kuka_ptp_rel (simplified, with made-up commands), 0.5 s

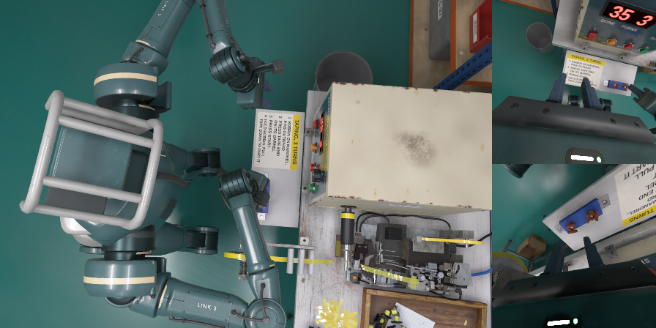R joints 92 17 -95 123 -106 98 -50, 353 -35 819, 31 -13 -94, 41 91 1, 36. L joints 98 65 -69 139 88 -97 67, 367 218 960, 45 -3 -89, -9 -100 -1, 30. Torso joints 255. Base. Camera 315 -126 2012, 0 16 -99, 100 -1 0

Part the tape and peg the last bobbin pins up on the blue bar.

R: PTP_REL {A1 10.16, A2 -2.84, A3 3.62, A4 0.22, A5 12.14, A6 0.26, A7 2.66}
L: PTP_REL {A1 -0.10, A2 -0.04, A3 -0.09, A4 0.04, A5 -0.15, A6 0.05, A7 0.05}
